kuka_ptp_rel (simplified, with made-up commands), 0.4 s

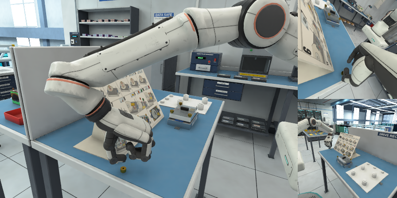R joints -34 63 52 -57 129 122, 586 280 26, 0 -5 -100, -68 -73 4, 10, tips 24 44 155, 25 90 157, 9 62 105, -14 57 94, -30 56 85. Torso joints 590. Base. Camera 341 658 369, 43 -85 -31, -88 -47 4

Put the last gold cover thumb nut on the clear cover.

PTP_REL {A1 -0.77, A2 6.10, A3 -10.04, A4 -5.39, A5 8.06, A6 -8.35}
GRIP(10.2)
